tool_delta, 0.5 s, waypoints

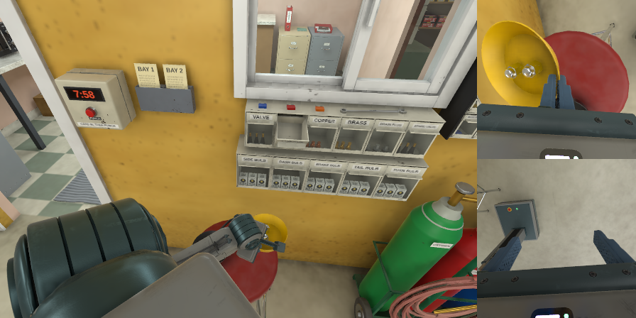R 565 153 -314, 0 100 0, 62 0 -78, 110. L 61 727 433, 22 92 33, -42 39 -82, 3. Camera 1573, 0 63 77, 100 0 0

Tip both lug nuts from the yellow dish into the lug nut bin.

R500501500500500500500 L552414399498524515498
